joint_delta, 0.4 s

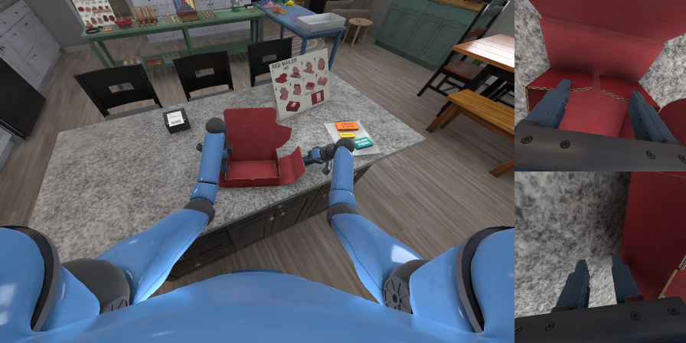R joints 16 32 67 41 -95 -20, 644 -229 1060, 21 62 -76, -22 79 58, 32. L joints -6 33 81 0 -113 -81, 613 156 1099, 2 0 -100, 100 5 2, 78. Torso joints 843. Base. Head 0 55. Camera 97 -1 1758, 58 0 -82, 0 -100 0

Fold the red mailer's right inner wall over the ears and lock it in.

R443459631458505576500 L501504470503515499501 T499 B500500500
